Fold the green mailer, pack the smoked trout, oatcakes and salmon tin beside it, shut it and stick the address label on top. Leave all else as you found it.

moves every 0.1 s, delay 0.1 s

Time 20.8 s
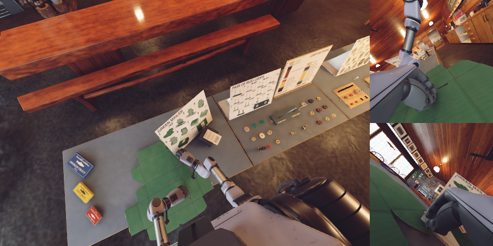C569 R491732278445572542438431536001t515539624i521556626m505555625r488557622l470558609e569651214 L502734215534593513420536452000t516452620i521443626m505443624r488443622l470442609e493641151 E475568

R500500506t499496501i500501500m500502501 Lt501496499i499509497m500504500
R499500507i500502500 Lt501494498i499510496
R499501508i500503500m500504502 Lt501495498i499509496
R498501509t499496500i500504500r500503501 Lt501497499i499508497
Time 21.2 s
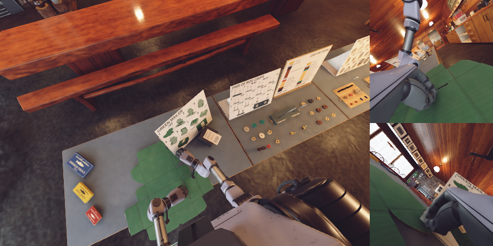C569 R491731279445572542437431536000t516539624i521554625m505553624r489555621l470558609e568651214 L503734215534593513420536452000t516451620i521444625m505445623r488443622l470442609e493641152 E475568

R498501510i500505501m500506503r500504502
R497501512t499496501m500507504
R497501512t499496501i501506502m500508504r500505503
R497501512m500509505r499506503
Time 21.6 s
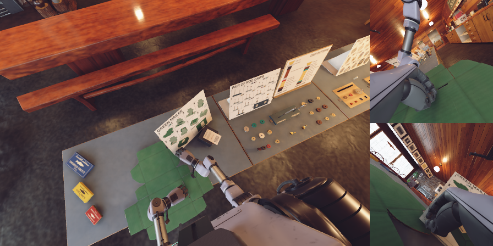C569 R491731279445572542437431536000t515538624i521554624m505552623r489554620l470558609e568651215 L503734215534593514420536452000t516451620i521444625m505445622r488443622l470442609e493641152 E475568

Rt498496501i501507503m500510505r499507504
Ri501508503m500511506r499508504
Ri501509503m500512506r499509504
R496501512i501509503m500513506r499510504 L504511496
R496501513i501510503m500513506r499510504 L505514495
R495501514m500514506r499511504 L505517493
R494500516t499495502i501510504m500515507 L506520492
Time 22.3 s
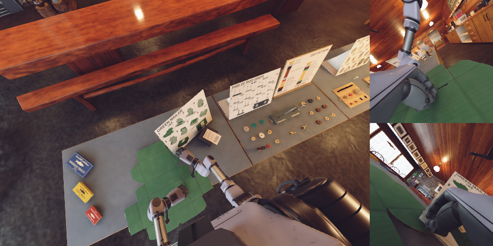C569 R491731280445572542437431536001t515538624i521554624m505553623r489554620l470558609e568651215 L503734215534593514420537452000t516450620i521444625m505445622r488443622l470442609e493641152 E475568

R494500518i501511504m500516507r499512505 L507522491
R493500520t500495502
R501500503i501513503m500517507r499513505 L501500503500500500500
Ri501514504m500518508r499514505
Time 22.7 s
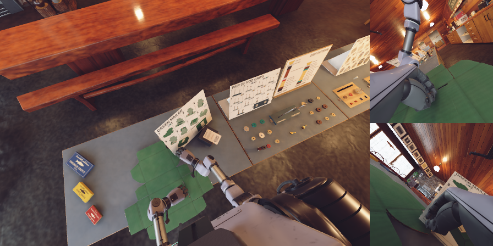C569 R491731280445572542437431536000t515538625i521553625m505553624r489554620l470558609e568651215 L503734215535592515421538452000t516450619i521443625m505445622r488443622l470442609e492642152 E475568

Ri500504500m500512504r500505501 Lt501496498
R496500502499500500500t500496500i499494498m500507502r500495499 Lt501495498i499508497m500502500
Ri499491497m500506501r501493498
Rm500505501r501492497 Lt501497499i499507497m500501500
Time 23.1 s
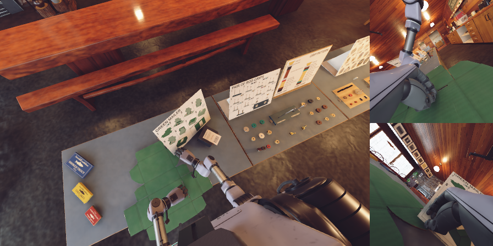C569 R492731280445572543437431536011t515536625i522563627m505563628r488565625l470558609e569651214 L503734216535592516421538452000t516452620i521444625m505446623r488443622l470442609e493641151 E475568

R498501501m500504501 Lt501499500i500505498
Rt500498500m500502501 Lt500501501m500500501
Ri500499500m500501501 Lt500502501i500504499
Rt500499500m500500501 Lt500503502
Rm500499500 Lt500504502i500504499
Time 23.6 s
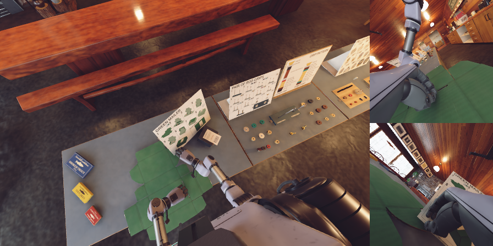C568 R491731280445572542437431536009t515535624i521556625m505561628r488557622l470558609e568651214 L503734216535592515421538452000t516452621i521443625m505446624r488443622l470442609e493642151 E475568

Rt500501500m500499500 L500505498t500505502i500503499m500499501
R499501501m500498499 L500508497t500506502
R499501502t500501500m500498499 L501511497t500507503i500502499
R499501502t500502500m500498499 L502512496t500508503
R499500503 L502514496t500507503i500504499
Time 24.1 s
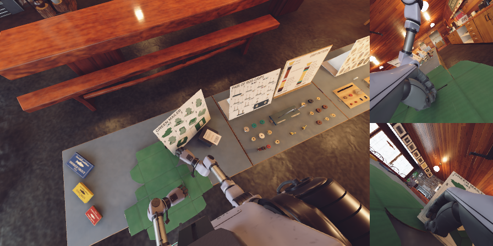C568 R491731281445572542437431536006t515536624i521556625m505558626r488557622l470558609e568651215 L503734216536592516421539453000t516451620i521442626m505444624r488443622l470442609e492642152 E475568

R499500504m500499500 L503515496t500505502i500505498
R499500505 Lt500503502i499507498m500503501
R499500506m500502501 Lt500501501i499508497
R499500507 Lt501500500i499509497m500504500
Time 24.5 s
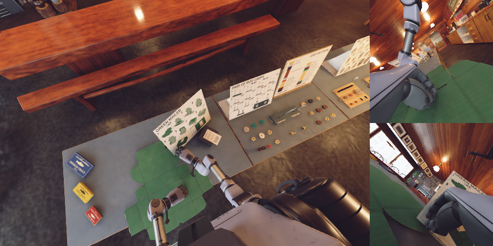C569 R490731281445572542438431536002t515537624i521555625m505554624r488556621l470558609e568651215 L503734216536592517421540453000t516450620i521442626m505443623r488443622l470442609e492642151 E475568

R499500508i500502501m500504502 Lt501500500
R498499509i500503501r500503501
Ri500505501m500506503 Lt501499500m500504501
R498500508i501506502m500507504r500504502 Lt501498500i499510497
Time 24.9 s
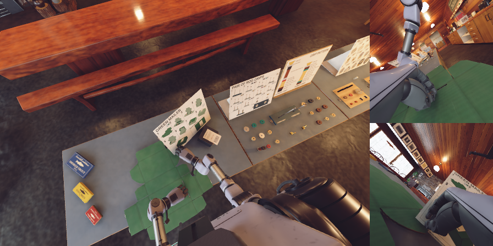C569 R490730282445572542437431537001t515537624i521553624m505553623r489554620l470558609e568651216 L503734216536592517421540453000t516450619i521442625m505444623r488443622l470442609e492642152 E475568

R498500508i501507502r500505502
Rm500509505r500506502
Ri501508503m500509505 Li499509497
Rm500510505r499506503 Lt501500500i499508497
Ri501508503m500510505r500506503 Lt500501501m500503501
Ri501509503m500511505 Lt500502501i499507498
R496499510m500511505r500506503
R495499512i501509502m500511505 Lt500503501
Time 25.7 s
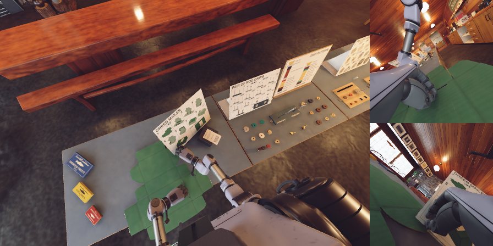C569 R491730282445572542437431537002t515537624i521554625m505554624r488556621l470558609e568651216 L503734216536592517421540453000t516450620i521443626m505444623r488443622l470442609e491642152 E475568

R494499514i501510502m500512505
R493499515 Lt500503502
R493499516m500513506r499507503 Lt500502501
R493499516i501511503m500514506r499508503 Lt501500501i499507497
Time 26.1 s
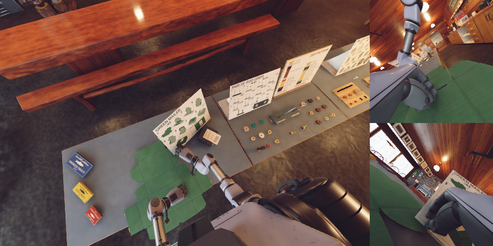C569 R490730283445573542437431537001t515537624i521554624m505553624r489554621l470558609e568651216 L503734216536592517422540453000t516450620i521443626m505444623r488443622l470442609e491642152 E475568

R493499516m500515507r499509503 Lt500501501
Ri501512504m500516507r499510503
R493500515m500517507
Ri501513504r499510503
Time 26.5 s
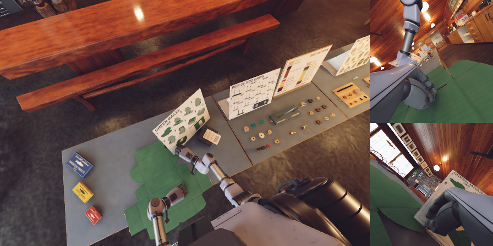C569 R490730283445573542437431537002t515537624i521555625m505554624r488556621l470558609e568651216 L503734217536592518422540453000t516449619i521442625m505444623r488443622l470442609e491642152 E475568

Rm500517506
Ri501513503m500517506 Lt501501501
R493500513m500517506r499508503 L502513495
R495500507i501513503 L501508497498501501500t500509503i500502499m500498502r500496500l499496500
R498499500500500500500m500517506 L500500498499500500500t500521505i501492500m500490503r499490500l498492500
R501492491r500505502 L500486498t500529505i501486500m500485502r499489500l497488500
